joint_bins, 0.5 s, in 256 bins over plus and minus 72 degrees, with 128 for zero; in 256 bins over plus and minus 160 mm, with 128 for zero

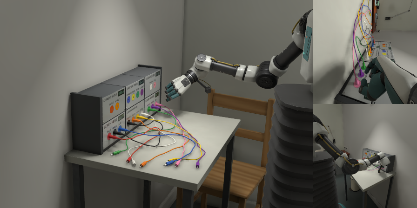R joints 22 35 76 80 -62 -119, 588 -378 81, 76 -4 -64, 8 100 3, 7, tips 17 31 106, 18 63 108, 6 43 74, -10 40 66, -22 39 60. Torso joints 439. Base. Camera 367 1391 621, 14 -94 -30, -99 -16 2

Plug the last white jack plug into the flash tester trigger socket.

133 126 131 113 99 113 20 128 128 128 128 128 128 128 128 128 128 128 128 128 128 128 128 128 128 128
